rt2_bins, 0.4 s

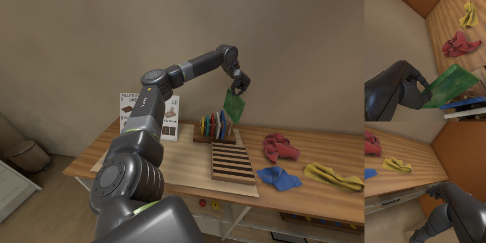R 503 -189 312, 0 0 -100, 100 0 0, 96, tips 15 -12 123, 21 106 124, 4 106 125, -13 107 122, -28 104 102. L 591 453 343, 13 23 -97, -90 43 -2, 2, tips 15 -35 124, 16 -59 125, 6 -45 62, -10 -43 56, -22 -42 51. Base. Head 60 36. Camera 47 77 611, 40 70 -59, 86 -51 -2

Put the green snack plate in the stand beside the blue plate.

0 128 128 128 128 128 128 0 128 128 128 128 128 128 128 128 128 128 128 128 128 128 128 139 143 112 128 129 92 255 128 128 128 128 128 128 128 128 128 128 128 128 128 128 128 128 128 128 128 128
